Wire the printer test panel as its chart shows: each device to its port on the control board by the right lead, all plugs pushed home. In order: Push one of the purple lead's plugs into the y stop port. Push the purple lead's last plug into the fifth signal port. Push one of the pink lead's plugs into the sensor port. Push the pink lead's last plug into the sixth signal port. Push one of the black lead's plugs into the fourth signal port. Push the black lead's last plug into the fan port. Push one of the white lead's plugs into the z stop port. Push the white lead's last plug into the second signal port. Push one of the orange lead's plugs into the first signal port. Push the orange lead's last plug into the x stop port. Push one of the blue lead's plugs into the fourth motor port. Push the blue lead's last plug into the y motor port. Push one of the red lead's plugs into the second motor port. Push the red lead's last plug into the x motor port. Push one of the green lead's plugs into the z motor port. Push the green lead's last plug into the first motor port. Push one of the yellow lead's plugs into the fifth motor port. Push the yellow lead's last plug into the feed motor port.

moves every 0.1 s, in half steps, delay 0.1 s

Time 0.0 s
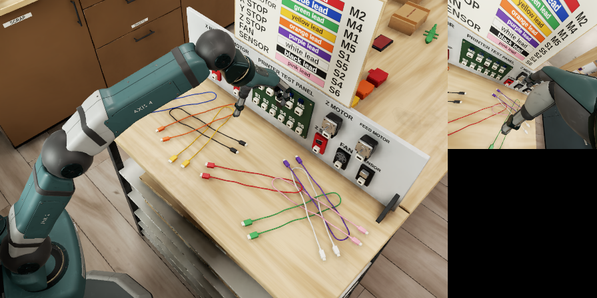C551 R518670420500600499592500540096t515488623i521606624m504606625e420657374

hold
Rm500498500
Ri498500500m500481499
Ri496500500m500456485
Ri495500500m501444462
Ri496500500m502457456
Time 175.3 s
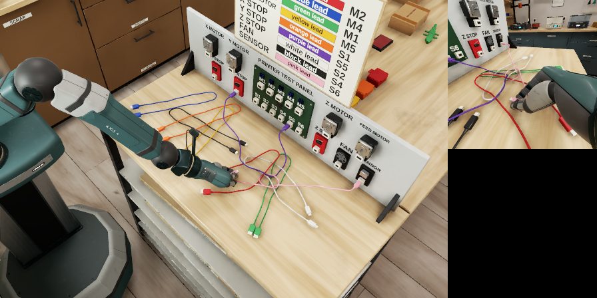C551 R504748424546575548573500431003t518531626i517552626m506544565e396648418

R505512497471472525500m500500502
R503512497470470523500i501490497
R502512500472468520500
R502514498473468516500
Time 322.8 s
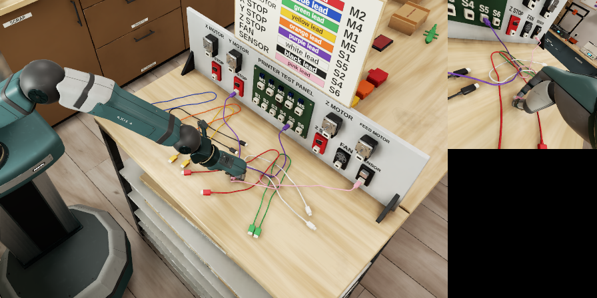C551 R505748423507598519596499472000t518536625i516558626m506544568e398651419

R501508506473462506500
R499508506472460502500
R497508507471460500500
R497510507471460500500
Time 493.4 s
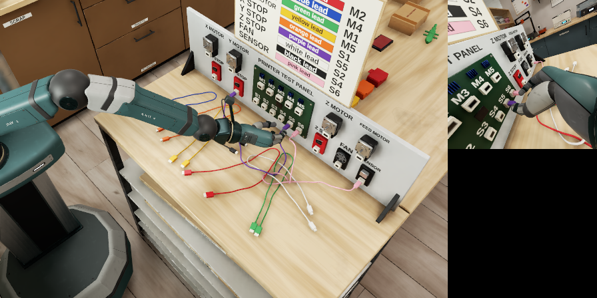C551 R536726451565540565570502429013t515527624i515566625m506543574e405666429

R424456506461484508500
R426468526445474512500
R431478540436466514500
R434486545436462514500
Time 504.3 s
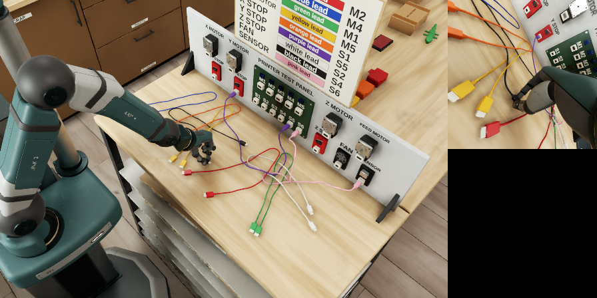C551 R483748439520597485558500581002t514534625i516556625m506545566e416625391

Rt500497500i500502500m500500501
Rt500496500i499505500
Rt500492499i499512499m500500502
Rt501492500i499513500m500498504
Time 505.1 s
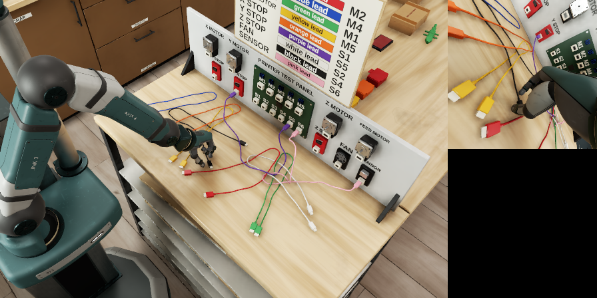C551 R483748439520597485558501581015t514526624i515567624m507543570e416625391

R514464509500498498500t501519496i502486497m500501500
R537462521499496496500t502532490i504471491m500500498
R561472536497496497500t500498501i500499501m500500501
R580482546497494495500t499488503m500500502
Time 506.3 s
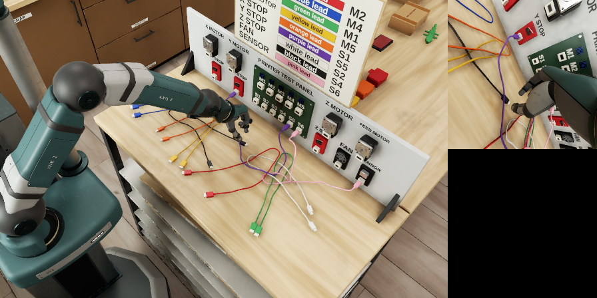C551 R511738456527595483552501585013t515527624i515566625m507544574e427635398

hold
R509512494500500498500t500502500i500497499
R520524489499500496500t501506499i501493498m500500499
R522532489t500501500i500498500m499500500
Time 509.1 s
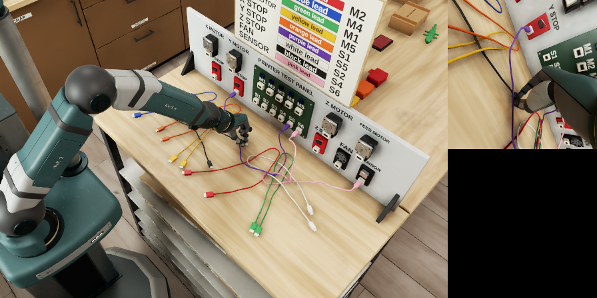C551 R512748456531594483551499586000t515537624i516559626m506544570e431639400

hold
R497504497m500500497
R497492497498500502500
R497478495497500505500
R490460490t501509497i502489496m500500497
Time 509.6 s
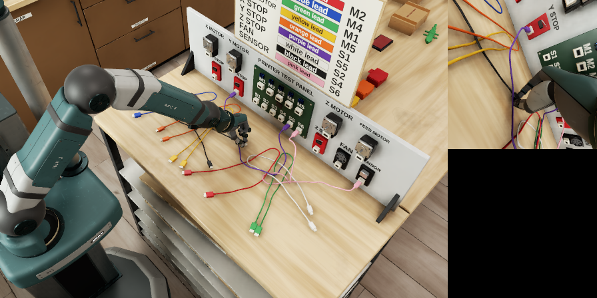C551 R512747456530594483551500586000t515537624i516559626m507544566e430639400

R476450483t501505499i501493498
R459446472i501494498m500501499
R445452463m500500501
R436486459t501507498m500500502
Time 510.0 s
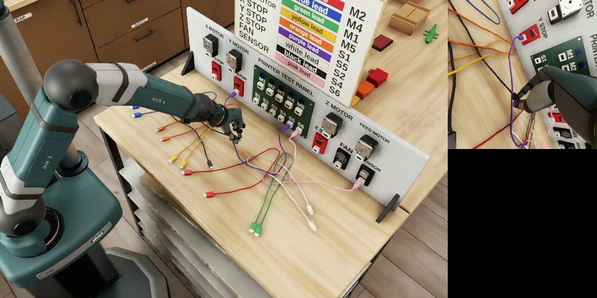C551 R507738452529594482551501586001t515536625i516558626m507544564e424632396

R436524459t501508498i501492498m500500501
R452544465t500507498
R466544475i501491497m500500499
R480538484t500509497i502489496
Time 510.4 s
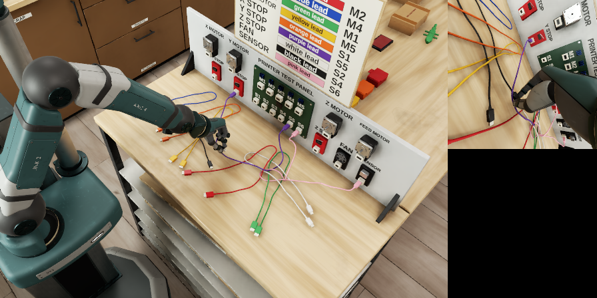C551 R494741443529594482551501586000t516537625i515560626m507544565e418626391

R490530492t500505499i501492498
R495526497t500505498m500500501
R498522500
R498514500t500506498m500500502
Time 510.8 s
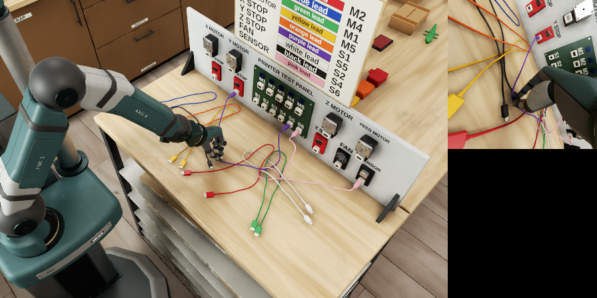C551 R492747442529594482551501586000t516537625i515560626m507544565e420628392

hold
Rt500507498i501491497
Rt500508498i502490497m500500499
Rt500509498
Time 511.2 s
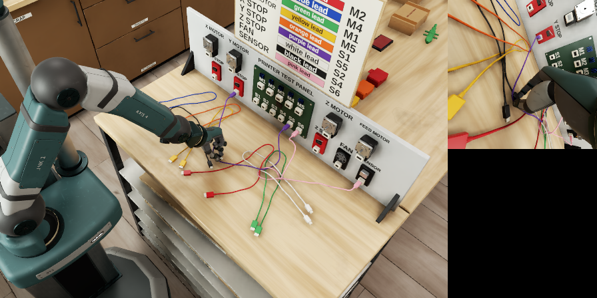C551 R492748442529594482551500586000t516536624i516559626m507544566e420628393

Rt500504499i501494498m500500501
Rt500497500i500502499m500498504
Rt499491500i499507499m500499504
Rt499490500i499508500
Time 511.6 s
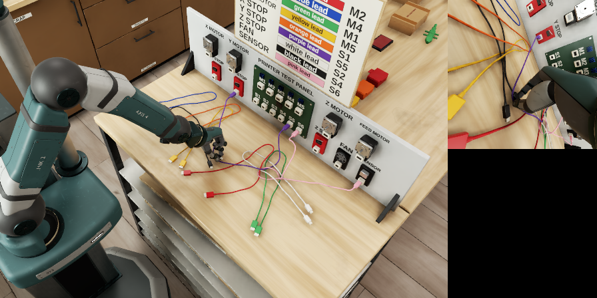C551 R492748442529594482551500586001t516536625i516559626m507544567e420628393

Rt499490500i499509500m500500502
Rt500492500i499508500m499500502
Rt501495499i500508500m499500502
R500502500t501496500m500500502
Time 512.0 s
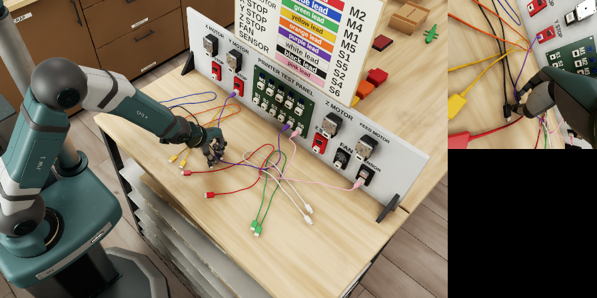C551 R492748442529594482551501586014t514526624i515566624m506543571e420628393

R500488500t501501500m500500503
R502470502501504504500t501514498i501491499m500500501
R502456502505518515500t502527492i503476493m500500498
R504452499510532527500t504536486i505466486m500500497
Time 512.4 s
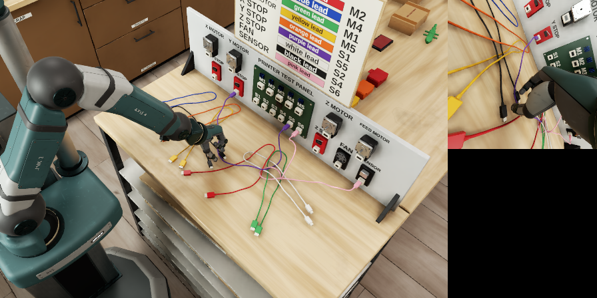C551 R492744442526595482553502585009t515530623i516565624m506543573e419627392

R505448497512544534500t499491502i499507502m500501502
R505446497512552538500m500500502
R505450495511556541500
R507458494508558539500m500500501
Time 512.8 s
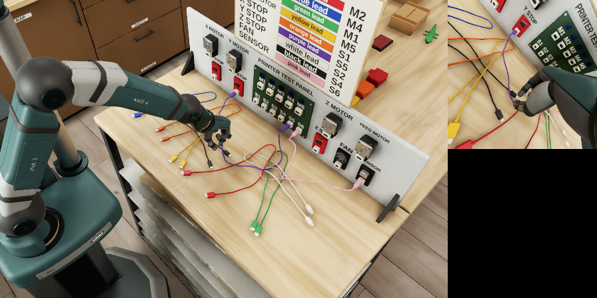C551 R492735442500599486573510568003t515535622i516561624m506543573e416625389

R507470496508560537500
R505480495506560536500
R505492495503560534500
R505498495501562533500
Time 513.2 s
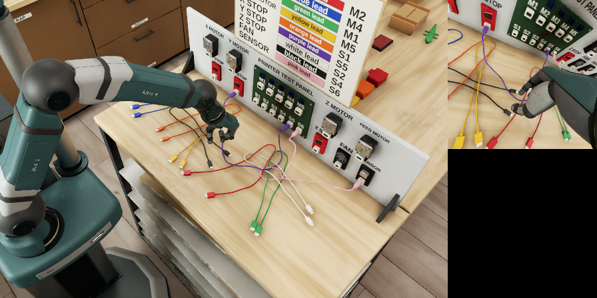C551 R492728441466594500590533528014t515526624i515567625m506543574e418626389

R505502495499562531500
R503502495494562530500
R501502496492562530500
R501502496489562527500
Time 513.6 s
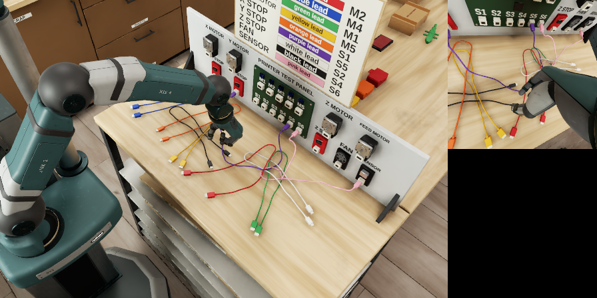C551 R492728441450584518584553486014t515526624i515567625m506543574e424630391

R501502496487562525500
R499502496485562524500
R499502496482560522500
R498500498480560521500
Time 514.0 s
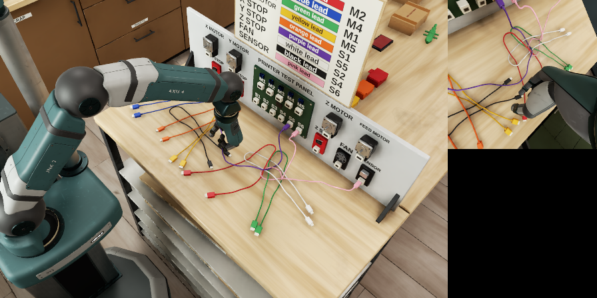C551 R492728441447578534557563447014t515526624i515567625m506543574e429634394

R498500498478560519500
R496500501473558518500
R496502501471556517500
R497504503468554515500
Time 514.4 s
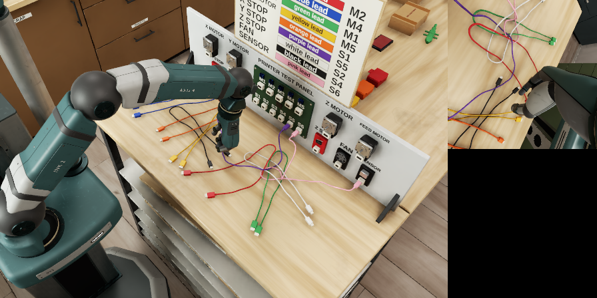C551 R492728441453578542520555419014t515526624i515567625m506543574e434640397

R498510502466552512500
R499514504463552510500
R499522504461550508500
R499526506459548509500
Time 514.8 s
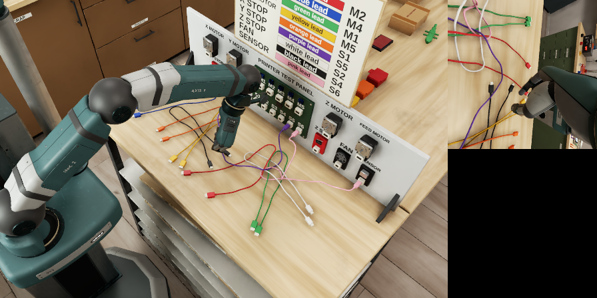C551 R492730442463585538482533407014t515526624i515567625m506543574e439649402

R499530506459544507500
R501528506462538504500
R501522504470528502500
R500516502480518500500
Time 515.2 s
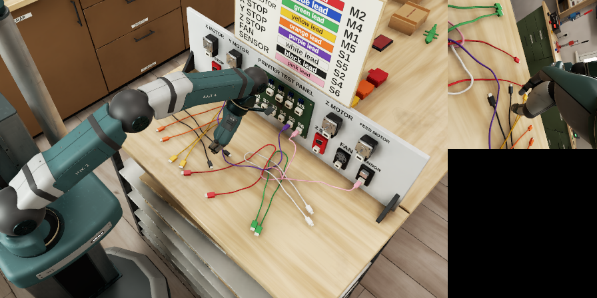C551 R492736442469592524456508411014t515526624i515567625m506543574e445663408

R500508500490510500500
hold
hold
R506502501499506494500i500499500
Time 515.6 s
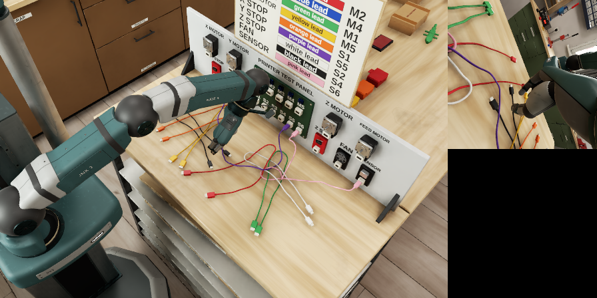C551 R492738442470594517448499415014t515526624i515567625m506543574e447669410

R515506501495514487500t501509498i501492498m500500499
R526510498493522479500t500503500i499497500m499500500
R533514499492530473500t501513497i501489497m500500499
R533516499490532473500t500498501i499502501m500500501
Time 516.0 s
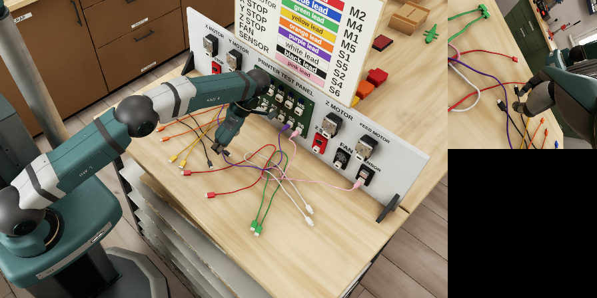C551 R496739442483597517438503421007t515531623i516562625m506543574e447669410

R527516500491528479500t501509498i502491498m500500499
R519520502495518487500t499494502i499506502m500500501
R509522502497508495500
R502524502497504503500
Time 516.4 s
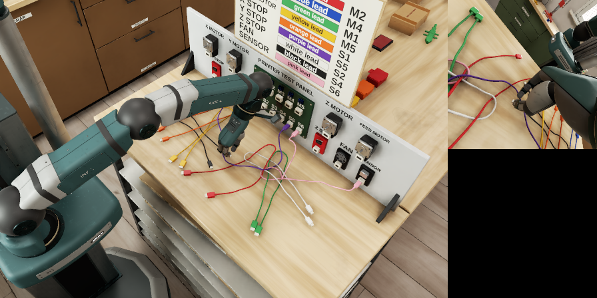C551 R502744442498599513426508433002t515534623i516560625m506543574e448671409

R500524502495500505500
R495518507497498505500i500501500
R488510513499496504500
R485506516498496502500
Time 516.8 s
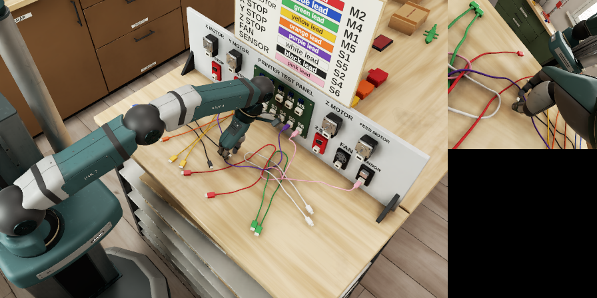C551 R501748444496599511426504433009t515529624i515564625m506543575e449677411

R487506517498496502500
hold
R497504505
Ri499503501
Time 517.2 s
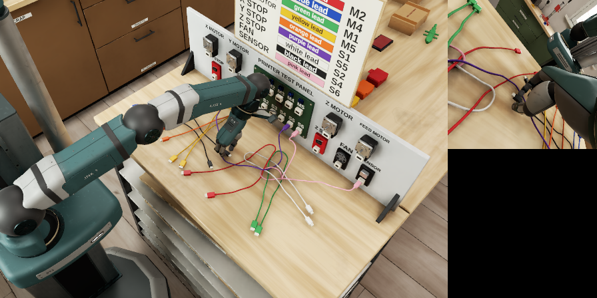C551 R499748446494599509428502431009t515529624i516563625m506543575e449680413

hold
R500504500
R497504503498498502500
R495504507t501506500i500497501
R497504505498498502500i500496500
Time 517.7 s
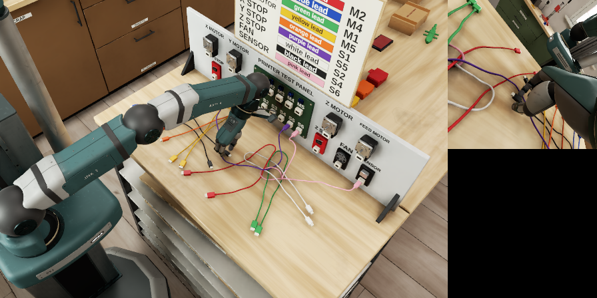C551 R499748447493599509428501431009t515529624i515563625m506543575e448680414

Ri500494500
Rt500505500i501493500
Rt500505500i501493500
Rt500502499i501495498
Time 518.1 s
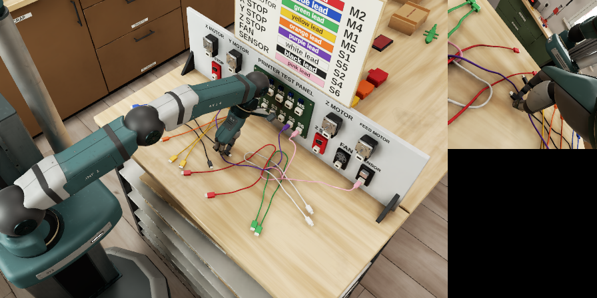C551 R498748447492599508429500430002t515535625i515560626m506543575e448682414

Rt500508498i501489497m500500498
Rt501513496i503485495m500500497
Rt501514496i503484495
Rm500500497
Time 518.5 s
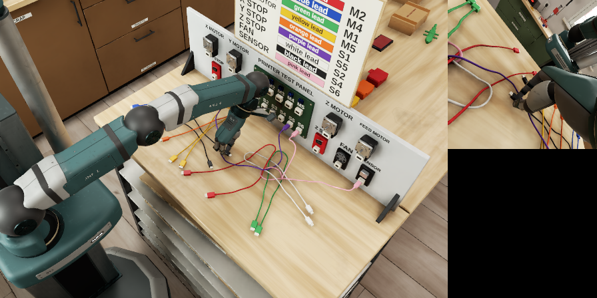C551 R498748447492599508429500430000t515536625i516558627m506544573e448682414

Rm500500497
Rm500500497
hold
R503504497m500500497
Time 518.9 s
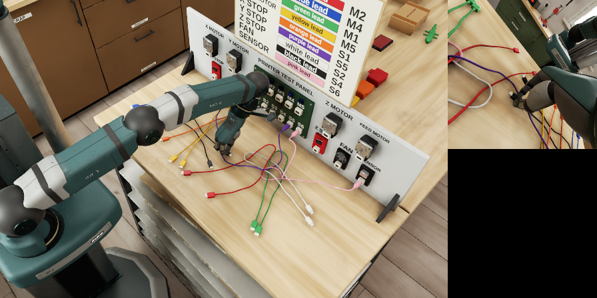C551 R498748447492599508429500430000t515536625i516558627m506544569e448682414

R505494497505500493500
R505482495512498487500
R503472495521486491500m500500497
R501472496528470498500
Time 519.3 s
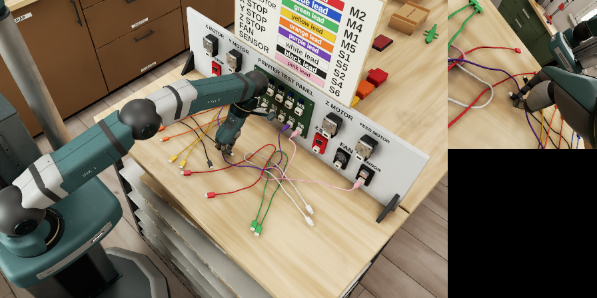C551 R499745447497599513430507429000t515536625i517558627m506544567e447675413

R503480497535452503500
R503484497540442504500m500501498
R502488500541436499500
R504490499539436492500
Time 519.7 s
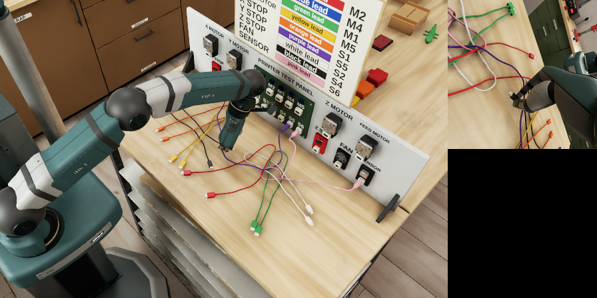C551 R499742447488594533453524415000t515536625i517558627m506544564e444661408

R506492499538436488500
R508492498535434484500
R508494500531432483500
R508494500527432482500
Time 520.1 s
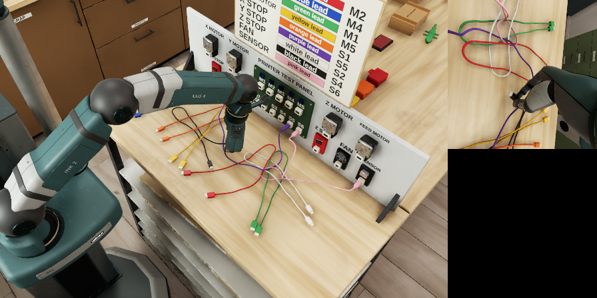C551 R500740447473583549504552415000t515536625i517558627m506545563e440650402

R507496503524430478500
R507498503521428475500
R507498505517428474500
R505500505512428473500
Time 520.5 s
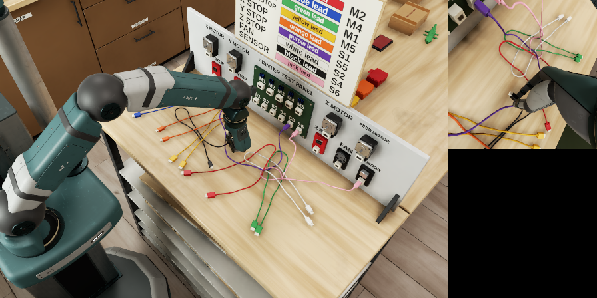C551 R501739448461580547547560435000t515536625i517558627m506545563e436643398

R505502505510426469500
R503500505507426468500
R504502507503428467500
R502504508500428463500
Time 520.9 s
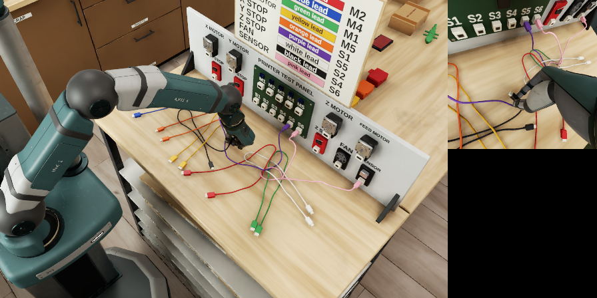C551 R503739449459587528586547481000t515536625i517558627m506545563e432638396

R500506508496428462500
R497506507493428460500
R497508507489430457500
R497508507486432456500
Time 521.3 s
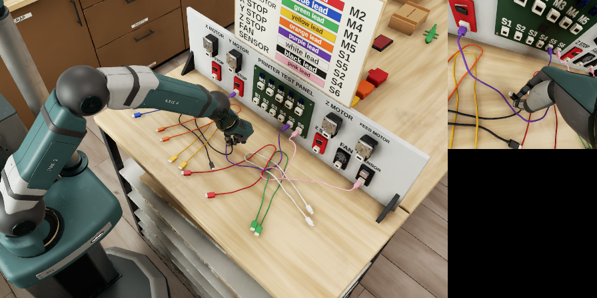C551 R503741449472596509594525523000t515536625i517558627m506545563e429635395

R495510507487440460500
R495510507486450464500
R497516505491466475500
R498520502495482487500
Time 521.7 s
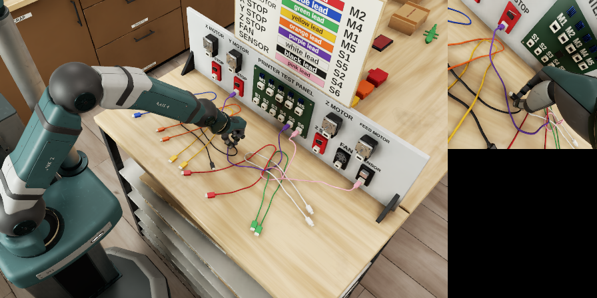C551 R504743450503600493577502564000t515536625i517558627m506545563e426633395

R498526500499492494500
R500524500500498498500
hold
R498506498
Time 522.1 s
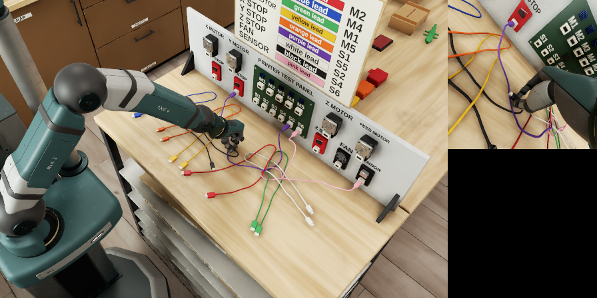C551 R504748450508599492574500568000t515536625i517557627m506545563e428635397

hold
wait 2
R504510501500502502500t501513496i501487495
R509512502503506503500t501511497i501488496
R511512502508516508500t501511497i501491497
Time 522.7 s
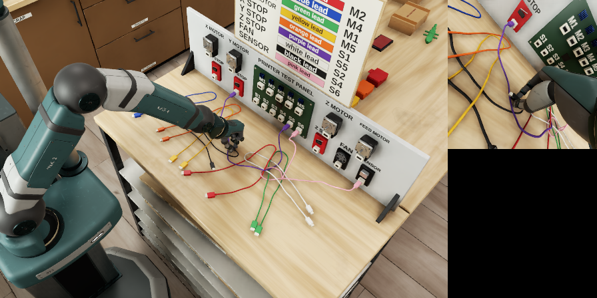C551 R504748450508599492574499567000t515536625i517557626m506545563e428635397

R510512500515528513500t501511497i501492498m500500501
R510512500519534514500t502511497i501493498
R510512500523538513500t503510497m500500502
R510512498525540513500i501494498m500500502
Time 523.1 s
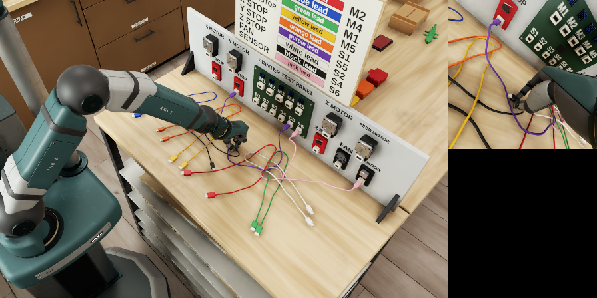C551 R505748451500600501584500554002t513534625i516556626m506545564e429636397

R510512498527540511500m500499502
R507512496528538508500t503510498m500499502
R507512496528538508500
R508514498530538508500t504509498
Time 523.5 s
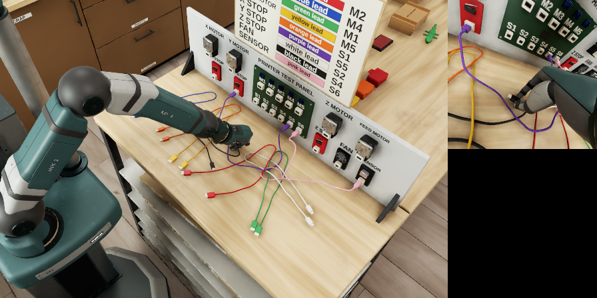C551 R507748451495598520596499528001t513534625i516556626m506544566e430636396

R507516496532536505500
R507516496533534501500t502508498m500500501
R507518496535532501500
R509518494536532498500
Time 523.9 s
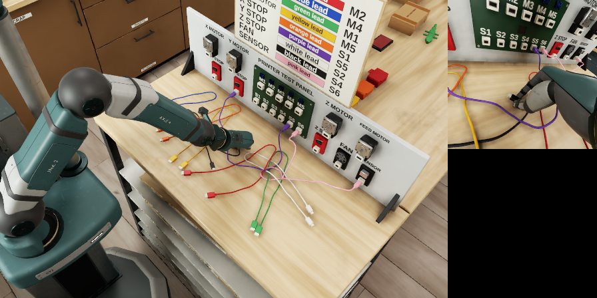C551 R508748451498592539600500506001t514535625i516557626m506544567e430636395

R508518492538530496500
R508520492540528493500
R510518492540526493500
R510518490539522492500
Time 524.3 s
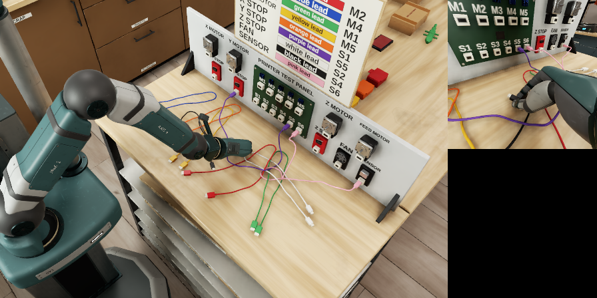C551 R510748451512576564598499482001t517535625i516557626m506544567e432638395

R510518490541520489500
R510518490540518487500
R510518492538514488500
R509516494528510490500
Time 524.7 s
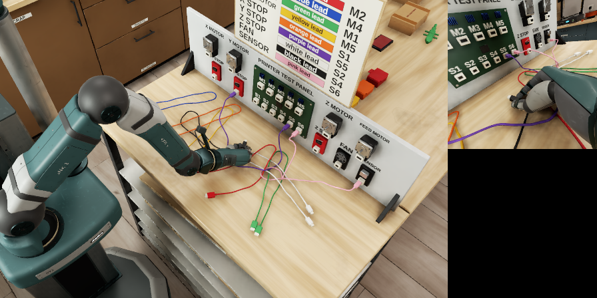C551 R512749450528553580595499468002t517533626i516556626m506544567e438644397

R507514494519506494500
hold
hold
hold
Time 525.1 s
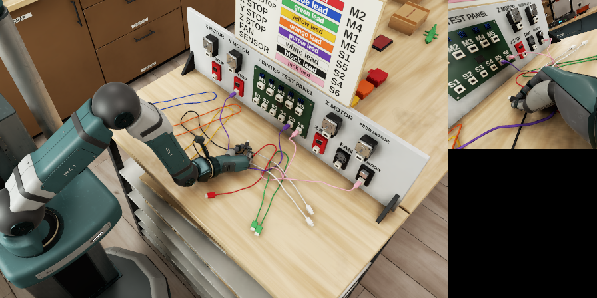C551 R514749449534539586593499463002t517533626i516555626m506543567e442650399

hold
hold
Rt498514496i501491497
R500506500t499518495i502487496m500501499
